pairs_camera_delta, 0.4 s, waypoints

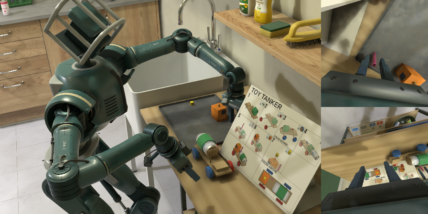R 103 210 1376, 56 62 55, -32 -45 84, 54. L 314 59 1776, 8 87 48, -64 -33 70, 30. Base. Camera 1005, -7 -87 -49

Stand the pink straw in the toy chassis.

R: position x=+0 y=+0 z=+0 | L: position x=+0 y=+0 z=+0 grip=-21
